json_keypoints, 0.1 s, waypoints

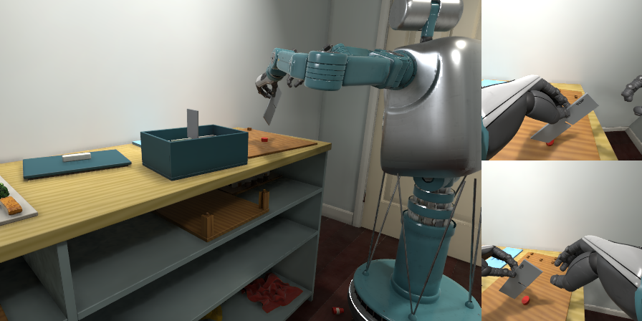R 525 216 1040, 0 70 -72, 99 7 8, 19, tips 15 30 124, 24 63 126, 6 63 125. L 506 349 999, 30 -69 -67, -90 -43 4, 0, tips 14 -42 124, 24 -53 125, 6 -54 125. Base. Camera -435 1174 1068, 78 -56 -27, -58 -81 2
{"right": {"points": [524.7, 131.7, 1125.9, 505.9, 214.1, 1038.4, 544.4, 217.0, 1041.5], "thumb": [15.0, 29.8, 124.3], "index": [23.6, 63.5, 125.6], "middle": [6.1, 63.5, 124.9]}, "left": {"points": [470.8, 431.1, 1079.3, 497.2, 344.7, 999.8, 515.3, 353.2, 999.0], "thumb": [14.4, -42.2, 123.8], "index": [23.8, -53.4, 125.3], "middle": [6.2, -54.2, 124.5]}, "base": [0.0, 0.0, 0.000]}

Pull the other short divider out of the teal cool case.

{"right": {"points": [526.1, 132.9, 1128.2, 507.4, 215.0, 1040.5, 545.9, 217.9, 1043.5], "thumb": [15.1, 28.9, 123.4], "index": [23.6, 63.6, 125.6]}, "left": {"points": [486.1, 402.5, 1066.2, 504.8, 305.3, 997.6, 524.1, 310.5, 998.4], "thumb": [23.8, -90.1, 88.6], "index": [17.0, -27.1, 110.5], "middle": [4.1, -30.6, 108.8]}, "base": [-0.3, -0.6, 0.000]}
